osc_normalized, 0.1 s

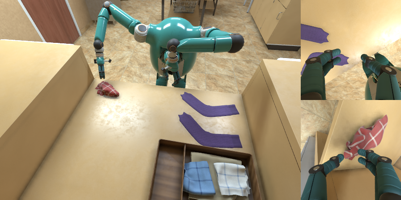R 302 -514 73, 52 9 -85, 73 47 50, 34, tips 0 -26 145, 12 25 147, -12 25 146. L 390 31 187, 9 0 -100, -64 -77 -6, 49, tips 0 34 145, 12 -33 147, -12 -33 147. Base. Camera 1127 88 878, -62 -17 -77, -21 98 -5

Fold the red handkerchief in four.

[0.015, 0.010, -0.013, 0.002, -0.001, -0.058, 0.47, 0.000, 0.000, 0.000, 0.000, 0.000, 0.000, 0.000, 0.000, 0.000, 0.000, 0.000, 0.000, 0.000, 0.000, 0.000, 0.21, 0.000, 0.000, 0.000, 0.000, 0.000, 0.000, 0.000, 0.000, 0.000, 0.000, 0.000, 0.000]
